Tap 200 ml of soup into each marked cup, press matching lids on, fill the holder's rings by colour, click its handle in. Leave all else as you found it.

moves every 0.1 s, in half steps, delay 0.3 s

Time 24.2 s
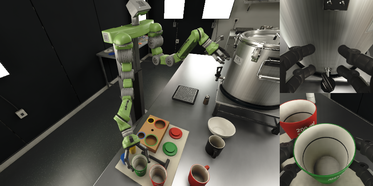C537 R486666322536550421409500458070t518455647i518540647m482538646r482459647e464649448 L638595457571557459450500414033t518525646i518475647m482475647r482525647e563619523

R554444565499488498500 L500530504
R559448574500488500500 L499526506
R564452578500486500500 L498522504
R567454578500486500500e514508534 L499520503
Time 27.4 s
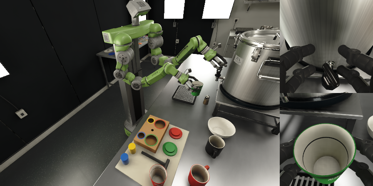C537 R600644453581550469464499407069t518455647i518540647m482538646r482459647e485651487 L639607458571557459450500414033t518525646i518475647m482475647r482525647e561627526

R569520544501488497500
R569520508502490499500
R562516474
R551512453
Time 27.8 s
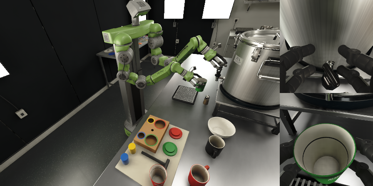C537 R615648469583550477474499403069t518455647i518540647m482538646r482459647e494649489 L639607458571557459450500414033t518525646i518475647m482475647r482525647e561627526

R536506453
R524502463
R510500479
hold
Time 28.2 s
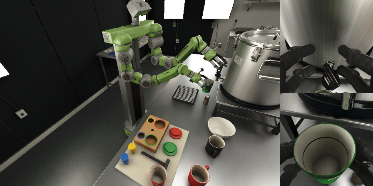C537 R629652464584550480477500403069t518455647i518540647m482538646r482459647e504646485 L639608458571557459450500414033t518525646i518475647m482475647r482525647e561627526

hold
hold
hold
hold
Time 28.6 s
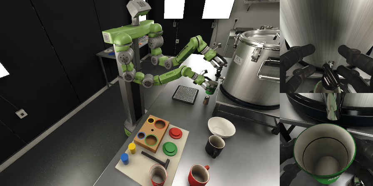C537 R631652460584550480477500403069t518455647i518540647m482538646r482459647e506645484 L639607458571557459450500414033t518525646i518475647m482475647r482525647e561627526

R497500499 L497498499
R496500498 L496498498
hold
hold
hold
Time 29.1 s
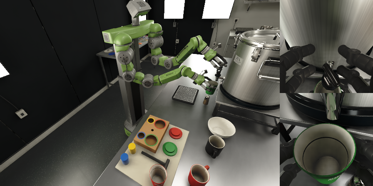C537 R631653460584550480477500403069t518455647i518540647m482538646r482459647e506646484 L639607458571557459450500414033t518525646i518475647m482475647r482525647e561627526

L496494512
L495492525500502500500
L495494525
L497498518
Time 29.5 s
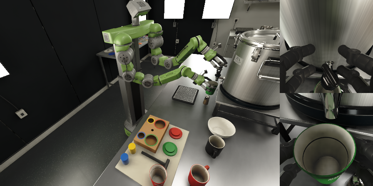C537 R631653459584550480477500403069t518455647i518540647m482538646r482459647e505646484 L639607459571557459450500414033t518525646i518475647m482475647r482525647e560627526

L497498514r500496499
Lr500494498
R497498502 L497498509r500493498
Lr500493498
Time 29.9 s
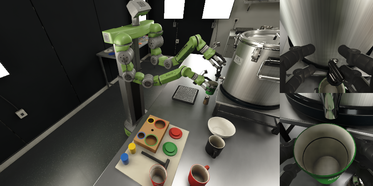C537 R631653459584550480477500403069t518455647i518540647m482538646r482459647e505646484 L638607462570557458449500414033t518525646i518475647m482475647r482530648e560628528

L497498507r500493498
L497498509r500493498
L496500512
L497500514
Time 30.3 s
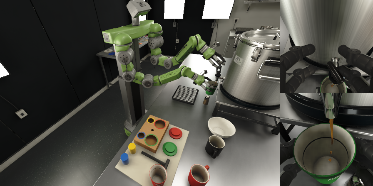C537 R631653460584550480477500403069t518455647i518540647m482538646r482459647e505646484 L638607463570557458449500414033t518525646i518475647m482475647r482527647e560628529

L497500514
L497502514r500494499
L497504514
L498504511
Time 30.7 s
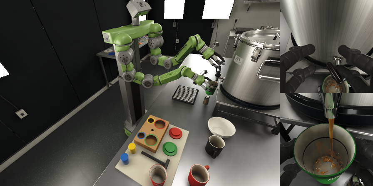C537 R631653459584550480477500403069t518455647i518540647m482538646r482459647e505646484 L638607465570557458449500414033t518525646i518475647m482475647r482526647e560629530

L497500507
Lr500493498
L498498504
L498500504
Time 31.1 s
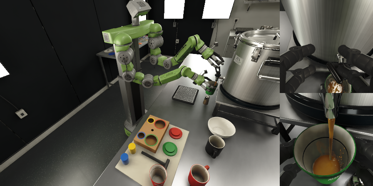C537 R631653459584550480477500403069t518455647i518540647m482538646r482459647e505646484 L638608467570557458449500414033t518525646i518475647m482475647r482526647e559630531

hold
hold
hold
hold
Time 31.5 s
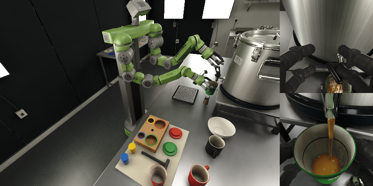C537 R631653459584550480477500403069t518455647i518540647m482538646r482459647e505646484 L638608467570557458449500414033t518525646i518475647m482475647r482524646e559630532

Lr500495499
hold
hold
hold
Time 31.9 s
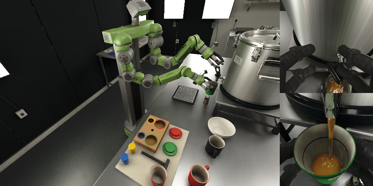C537 R631653459584550480477500403069t518455647i518540647m482538646r482459647e505646484 L638608467570557458449500414033t518525646i518475647m482475647r482524646e559630532

hold
Lr500496499
L498500504
hold
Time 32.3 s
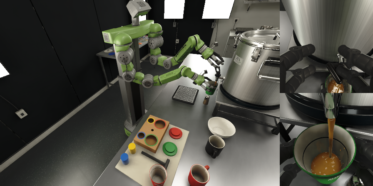C537 R631653459584550480477500403069t518455647i518540647m482538646r482459647e505646484 L638608467570557458449500414033t518525646i518475647m482475647r482524646e559630532

hold
hold
hold
hold
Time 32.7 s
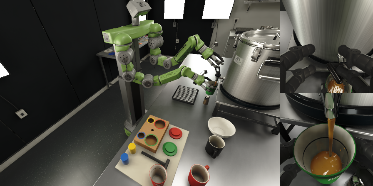C537 R631653459584550480477500403069t518455647i518540647m482538646r482459647e505646484 L638608467570557458449500414033t518525646i518475647m482475647r482524646e559630532

hold
Lr500497500
hold
hold
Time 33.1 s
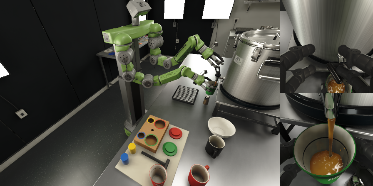C537 R631653459584550480477500403069t518455647i518540647m482538646r482459647e505646484 L638608467570557458449500414033t518525646i518475647m482475647r482524646e559630532

hold
Lr500496499
hold
hold
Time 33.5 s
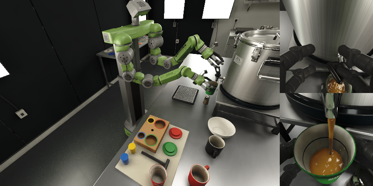C537 R631653460584550480477500403069t518455647i518540647m482538646r482459647e505646484 L638608468570557458449500414033t518525646i518475647m482475647r482525647e559630532

hold
Lr500497499
hold
hold
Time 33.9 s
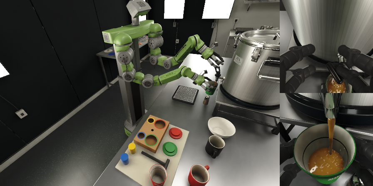C537 R631653459584550480477500403069t518455647i518540647m482538646r482459647e505646484 L638608467570557458449500414033t518525646i518475647m482475647r482525647e559630532

hold
Lr500497499
hold
hold
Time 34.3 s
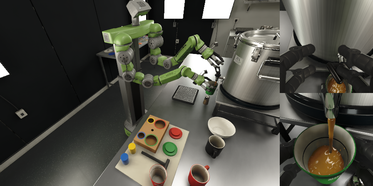C537 R631653459584550480477500403069t518455647i518540647m482538646r482459647e505646484 L638608468570557458449500414033t518525646i518475647m482475647r482525647e559630532

hold
hold
hold
L496496498
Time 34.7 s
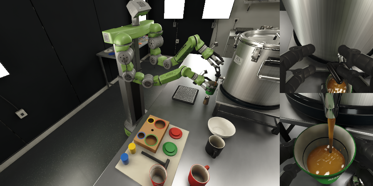C537 R631653459584550480477500403069t518455647i518540647m482538646r482459647e505646484 L638608468570557458449500414033t518525646i518475647m482475647r482525646e559630532

L497494492
L498492489
L497492488
L497496488
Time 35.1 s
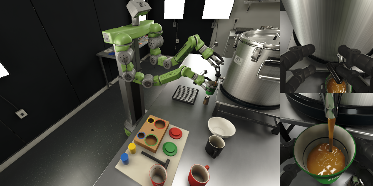C537 R631653460584550480477500403069t518455647i518540647m482538646r482459647e505646484 L638608467570558458449500414033t518525646i518475647m482475647r482525646e560629531

L498496489
hold
L497498499r500499500
hold
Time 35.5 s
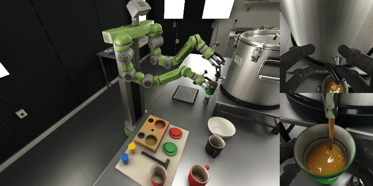C537 R631653459584550480477500403069t518455647i518540647m482538646r482459647e505646484 L638607464570558458449500414033t518525646i518475647m482475647r482524646e560628529

hold
hold
hold
Lr500499500
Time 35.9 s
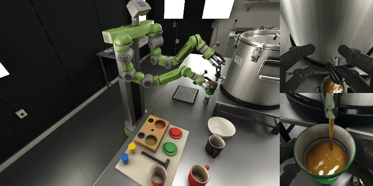C537 R631653460584550480477500403069t518455647i518540647m482538646r482459647e505646484 L638607464570558458449500414033t518525646i518475647m482475647r482524646e560628529

hold
hold
hold
hold
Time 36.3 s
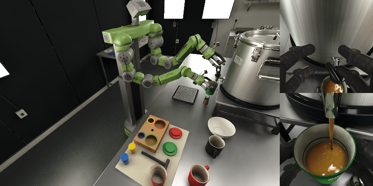C537 R631653459584550480477500403069t518455647i518540647m482538646r482459647e505646484 L638607463570558458449500414033t518525646i518475647m482475647r482525647e560628529

hold
hold
hold
hold
